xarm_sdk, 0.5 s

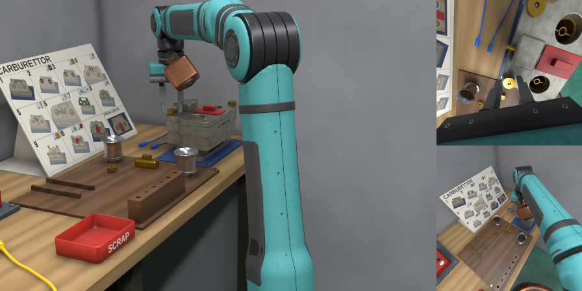R 712 -142 126, 0 0 -100, -46 -89 0, 32. Camera -736 673 539, 80 -53 -30, -55 -83 0
arm.set_servo_cartesian([712.2, -141.9, 125.9, -179.9, -0.2, -27.1])
arm.set_gripper_position(247)

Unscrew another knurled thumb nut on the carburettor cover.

arm.set_servo_cartesian([712.9, -142.2, 126.2, -180.2, -0.2, -85.3])
arm.set_gripper_position(231)
